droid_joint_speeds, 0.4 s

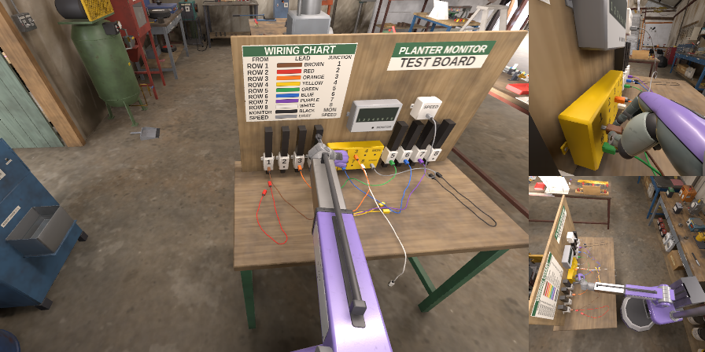R joints 16 83 246 -51 -52 117, 850 -352 982, 58 -19 -79, -19 -98 10, 0, tips 15 40 121, 16 64 122, 7 33 70, -8 28 65, -16 31 56. Torso joints 705. Base. Camera 39 154 1692, 72 -14 -67, -19 -98 0

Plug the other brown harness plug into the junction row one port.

[0.00, 0.00, 0.007, 0.00, 0.00, 0.00, 1.00, 0.000, 0.000, 0.000, 0.000, 0.000, 0.000, 0.000, 0.000, 0.000, 0.000, 0.000, 0.000, 0.000, 0.000, 0.000, 0.000, 0.000, 0.000, 0.000]
